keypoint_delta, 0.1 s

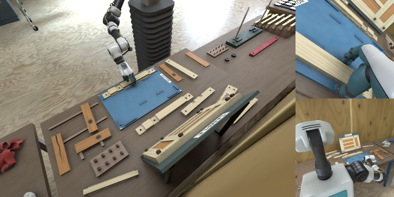R -161 709 715, 4 100 -5, 59 -6 -81, 55, tips 15 13 124, 24 82 126, 7 84 125, -10 41 62, -22 39 58. Base. Camera 1560, -5 79 61, 100 6 0

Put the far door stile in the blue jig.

R501477498503501496497501504t500499500i500500500m500498500r500499504l500500501 B500500500
